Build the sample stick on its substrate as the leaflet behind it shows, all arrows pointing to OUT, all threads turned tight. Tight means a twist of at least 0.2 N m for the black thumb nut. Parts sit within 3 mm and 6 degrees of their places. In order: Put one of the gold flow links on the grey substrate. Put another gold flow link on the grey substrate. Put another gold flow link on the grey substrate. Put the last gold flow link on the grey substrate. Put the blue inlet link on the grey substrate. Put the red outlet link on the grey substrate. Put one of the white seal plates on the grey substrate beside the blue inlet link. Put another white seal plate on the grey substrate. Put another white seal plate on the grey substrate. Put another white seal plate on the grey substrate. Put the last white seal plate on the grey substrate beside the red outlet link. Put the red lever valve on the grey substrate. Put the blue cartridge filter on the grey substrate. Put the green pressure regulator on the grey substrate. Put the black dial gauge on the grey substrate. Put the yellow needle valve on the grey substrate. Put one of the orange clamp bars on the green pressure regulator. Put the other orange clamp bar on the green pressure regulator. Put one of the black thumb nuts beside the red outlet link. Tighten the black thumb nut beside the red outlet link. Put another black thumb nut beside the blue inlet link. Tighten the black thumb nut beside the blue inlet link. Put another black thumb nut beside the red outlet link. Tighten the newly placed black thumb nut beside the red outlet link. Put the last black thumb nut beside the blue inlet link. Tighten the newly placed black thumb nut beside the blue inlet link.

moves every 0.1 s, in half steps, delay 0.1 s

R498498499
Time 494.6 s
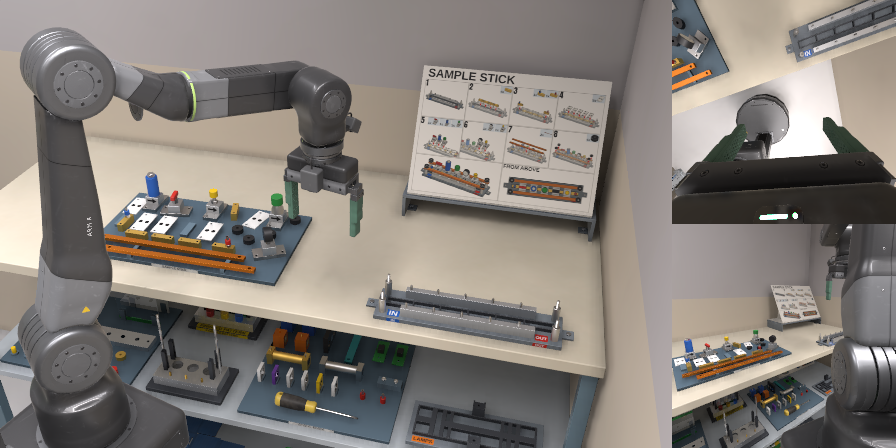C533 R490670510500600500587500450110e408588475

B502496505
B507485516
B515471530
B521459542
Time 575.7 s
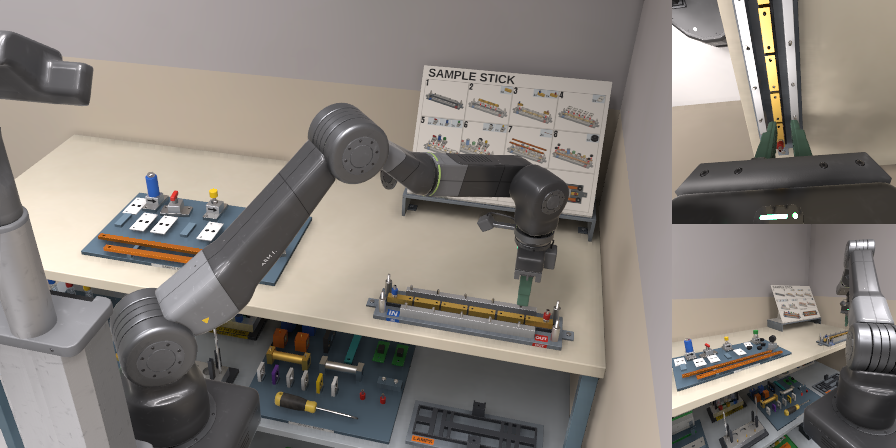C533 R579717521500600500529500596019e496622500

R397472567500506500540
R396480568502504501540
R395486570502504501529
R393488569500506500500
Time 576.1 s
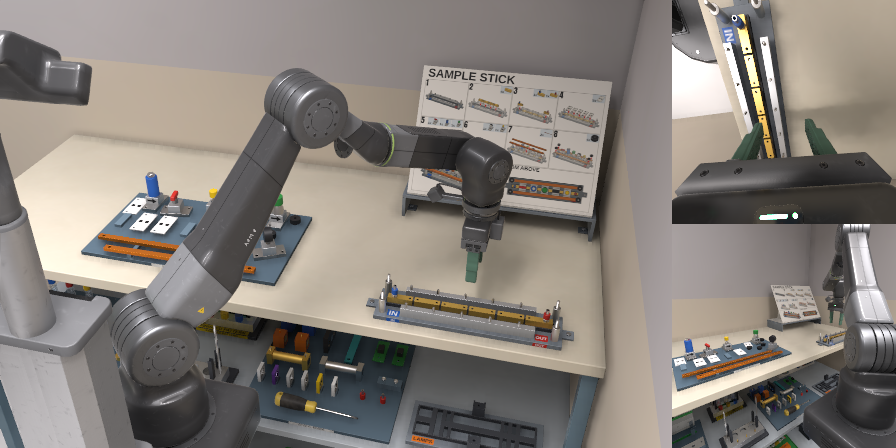C533 R557712537500600500533500594059e480611505

R393490569500506500500
R395492570500504500500
R396492568501504503500
R396490568501506503500
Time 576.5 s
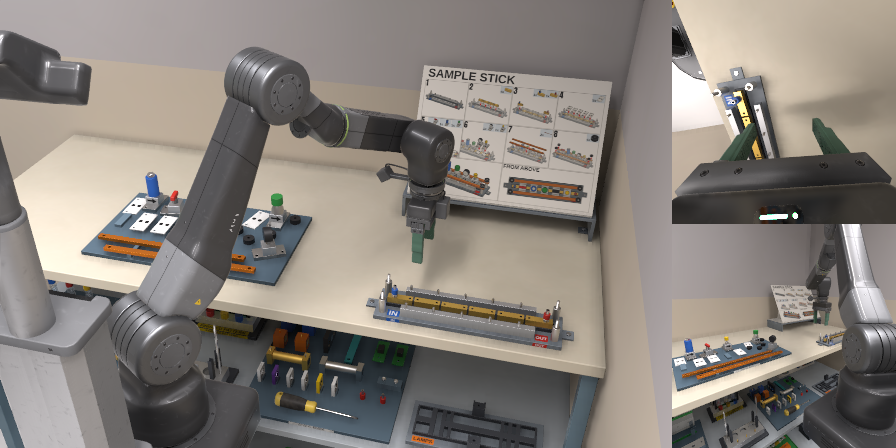C533 R536711551501600500536500593080e469606508

R393492569500506500500
R393492569500504500500
R394492567502504501500
R396490568502506501500
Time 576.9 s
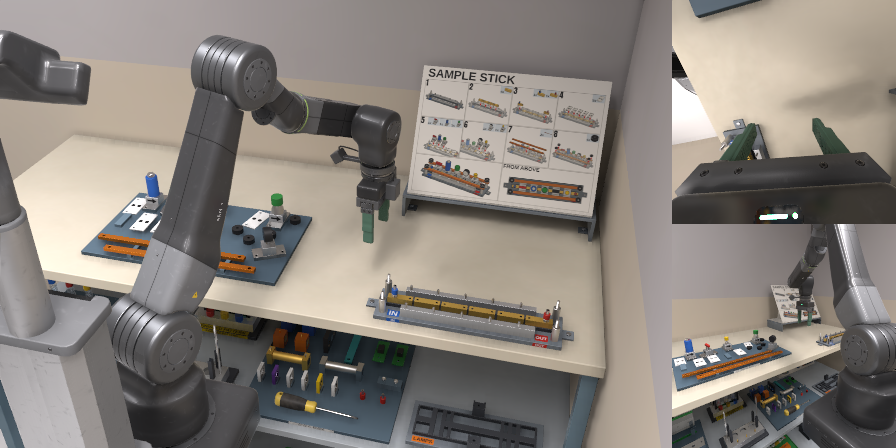C533 R511709569500600500540500592080e454602514

R395490570500506500500
R395492570500504500500
R396492568502504501500
R396492568502506501500
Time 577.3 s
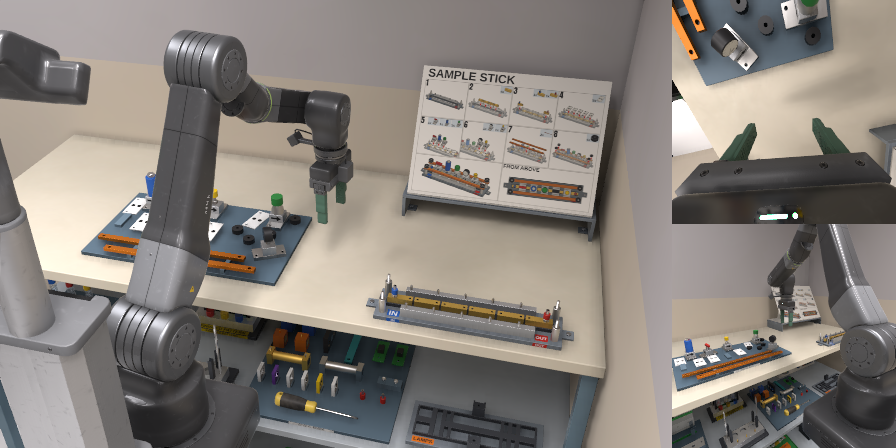C533 R488707585501600500544500590080e443601518

R396492568501506503500
R396494568499504502500
R396496568500504500500
R399502568502506501500
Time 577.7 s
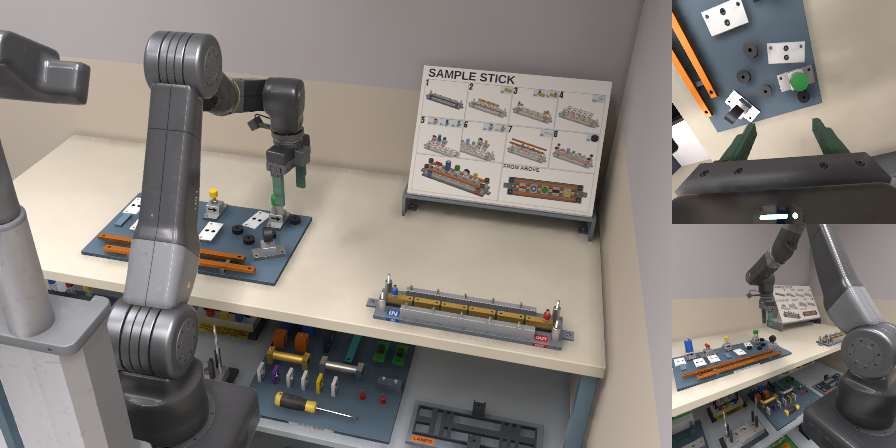C533 R465706600501600499548500588080e433604525

R412522557
R431544545502502501500
R456564530500502500500
R477574514
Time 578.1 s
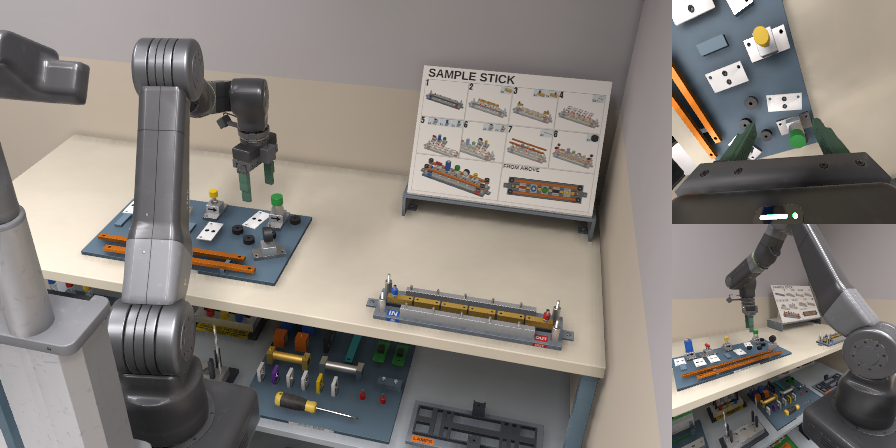C533 R450713611500600500550500587080e428608532

R492564502
R499544497
R501520498
R501506498
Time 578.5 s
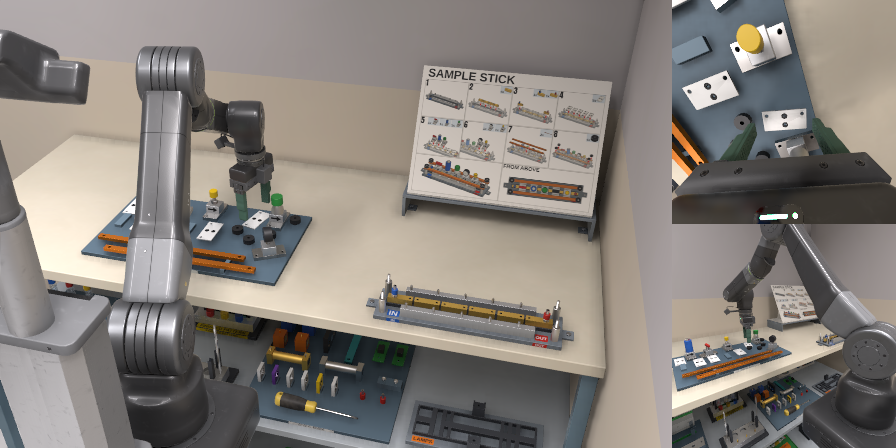C533 R448726612500600499550500587080e427614539

hold
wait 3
R502498497
R504498498
hold
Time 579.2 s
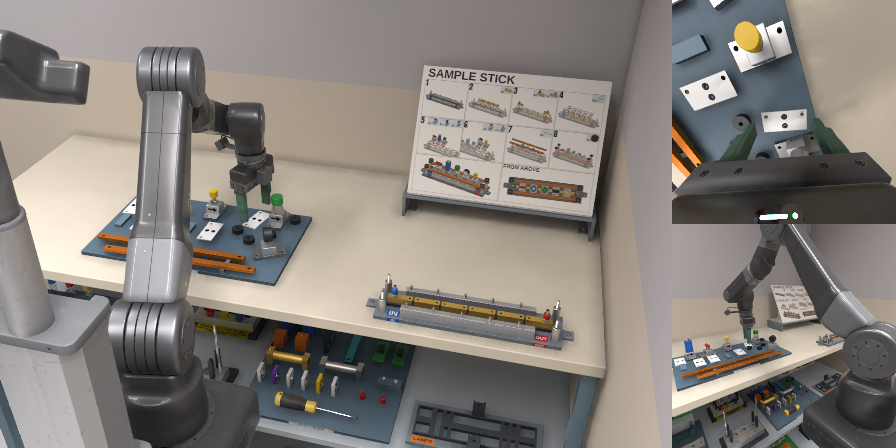C533 R448726612500600500550500587080e427614539

hold
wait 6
R499510497
R500520496
R501522498
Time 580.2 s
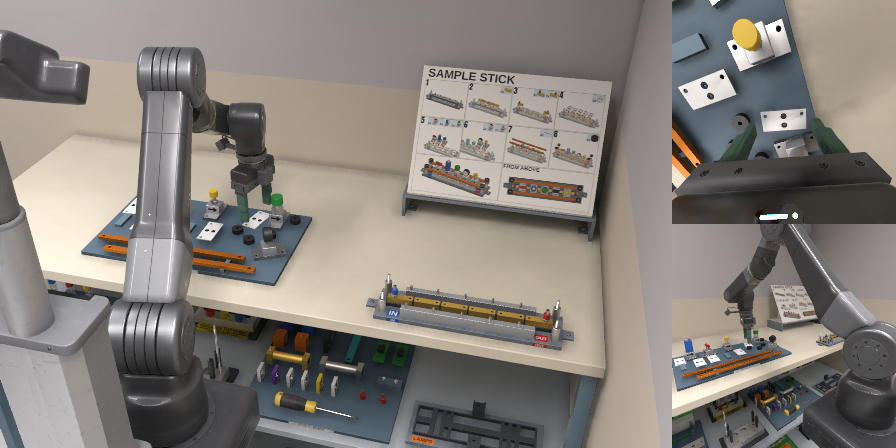C533 R448727612500600500550500587080e427615540

R501516498
R501512498
R499510497
hold
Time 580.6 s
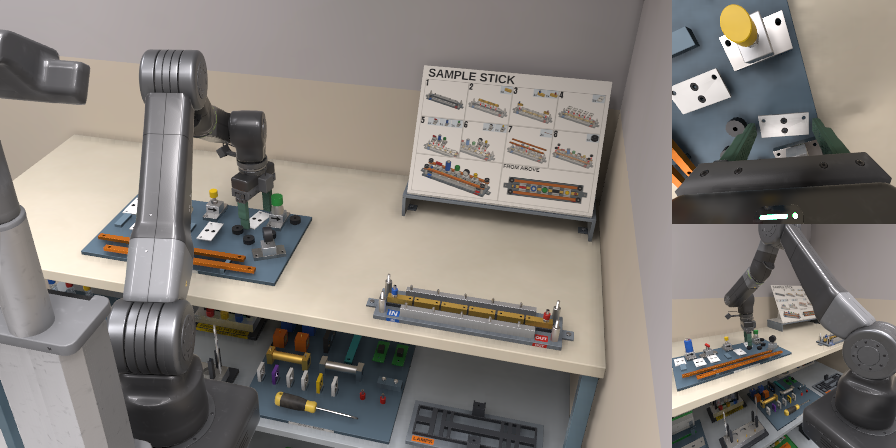C533 R449732612500600500550500587080e427617542

R501500498
R501500498502500501480
hold
hold
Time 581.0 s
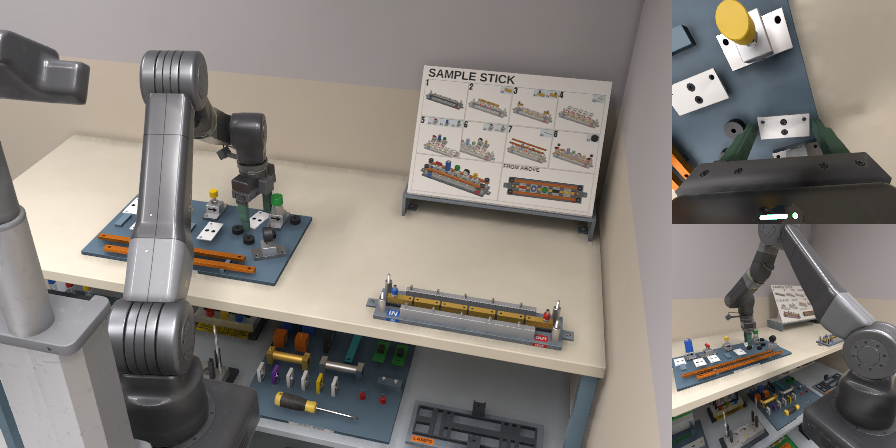C533 R449732612500600500550500587080e427616542

hold
hold
hold
hold
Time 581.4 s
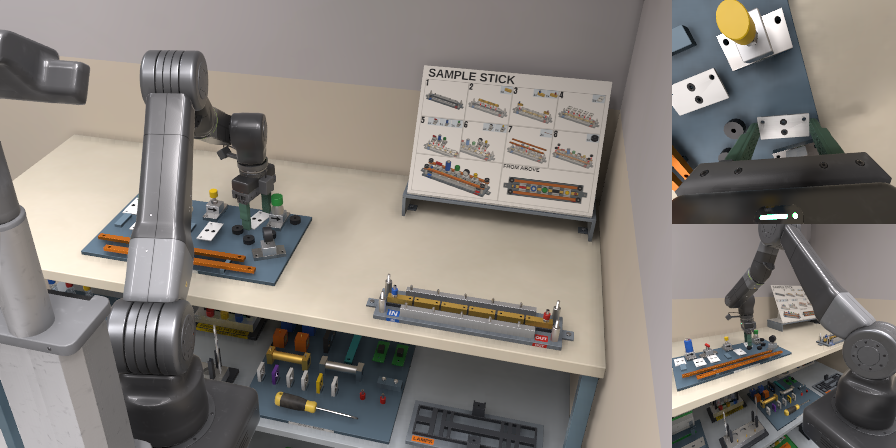C533 R449732612500600500550500587071e427616542

hold
R499480497
R499458497
R501430498
R504412498
R515412483
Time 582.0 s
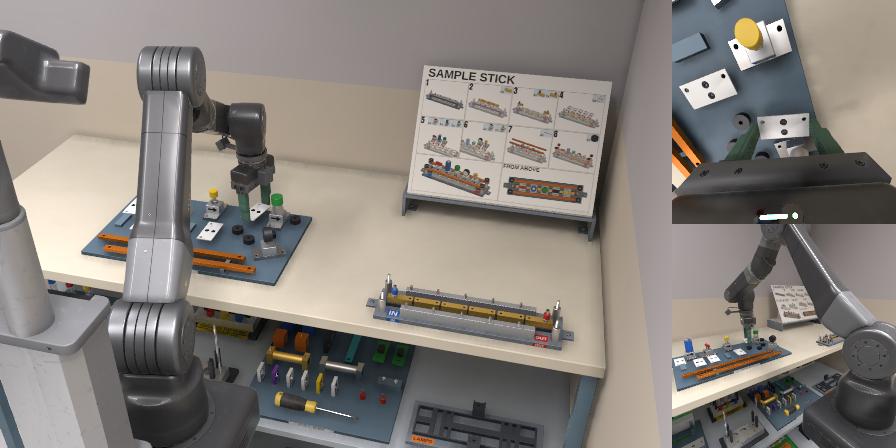C533 R449721612500600500550500587071e427611535

R531426467500498500500
R557446443500496500500
R580464424498494499500
R592482413498492499500
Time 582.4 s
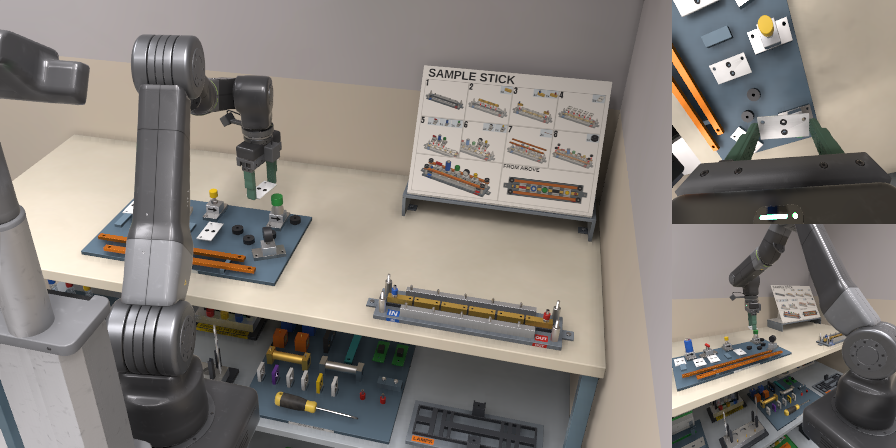C533 R458707602500600501548500588071e431603524

R592494408500492500500
R593502407500492500500
R595506408498492499500
R594508409498492499500
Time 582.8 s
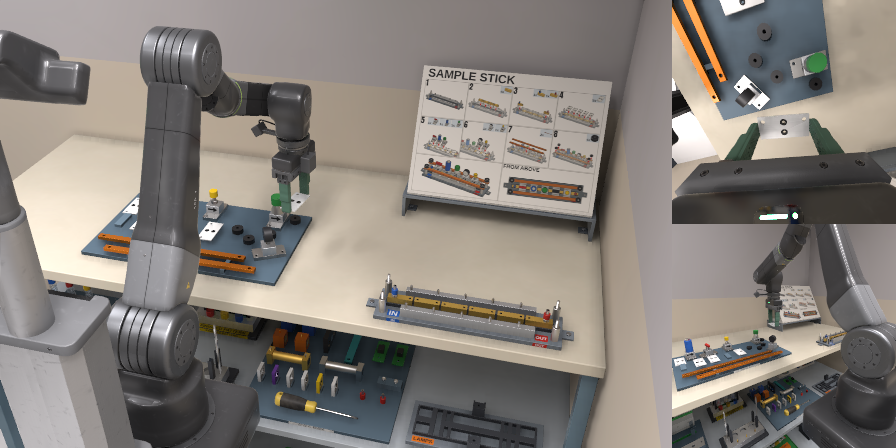C533 R479706582499600500542500591071e440598514

R594510409498492499500
R592510408501492498500
R592510408501492498500
R592510408498492499500
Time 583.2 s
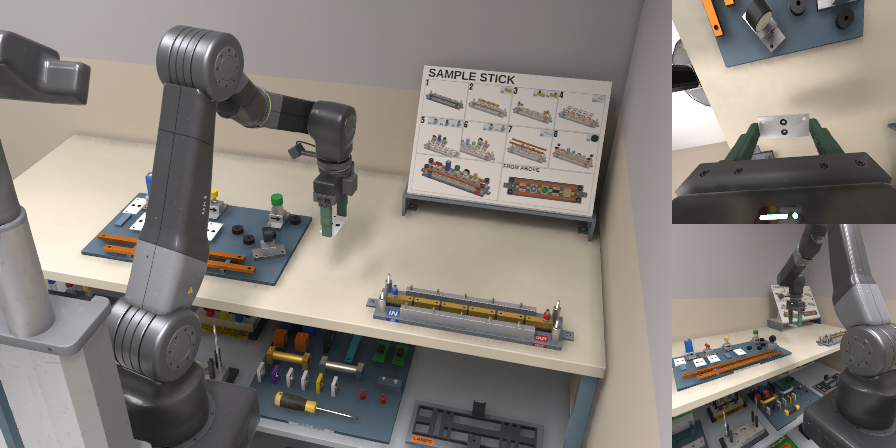C533 R500708562500600501537499593071e448597506

R593514411498492499500
R593520411498492499500
R590524412499494497500
R581532420501494498500
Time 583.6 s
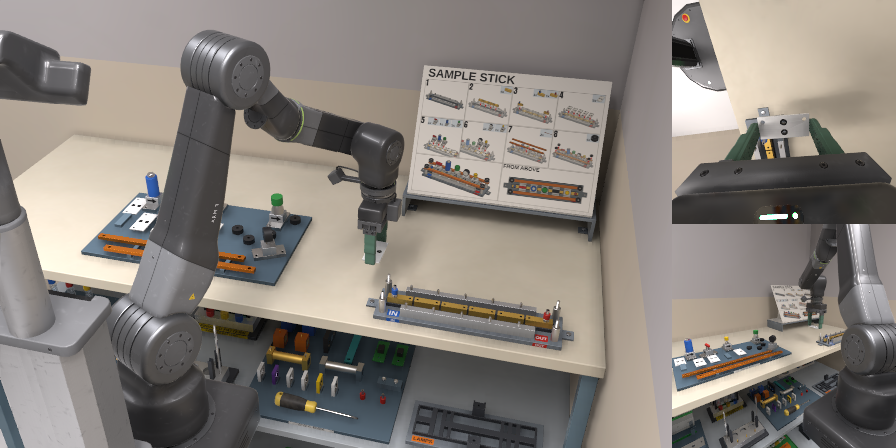C533 R520712542499600500531500595071e459599502

R568538433500494500500
R545538457498496499500
R521534477
R504520493
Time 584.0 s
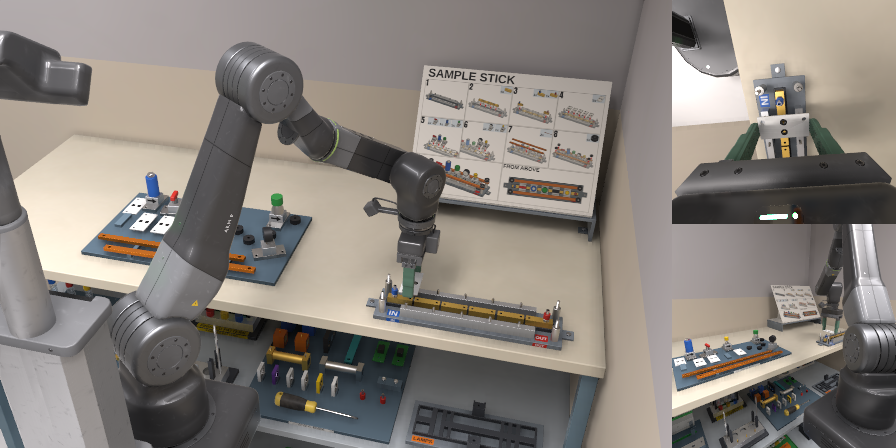C533 R533720530499600500528500596071e468602501

hold
hold
R498498499
hold
hold
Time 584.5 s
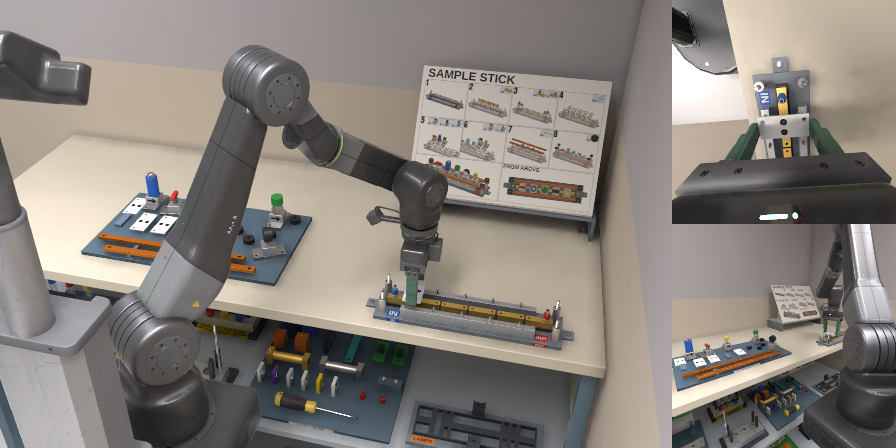C533 R534722530500600500527500596071e470603502

R496498500
hold
R496498500
hold
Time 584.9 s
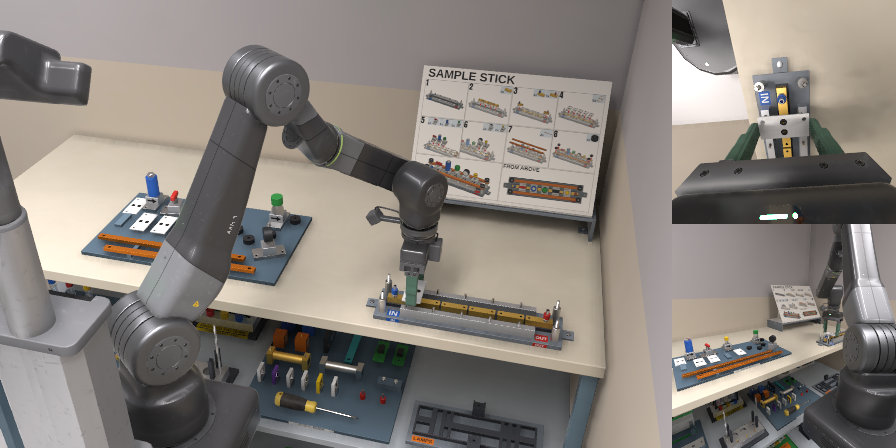C533 R534722530500600500528500596071e469603502

hold
R497506501
R497514501
R498518499
R498516499
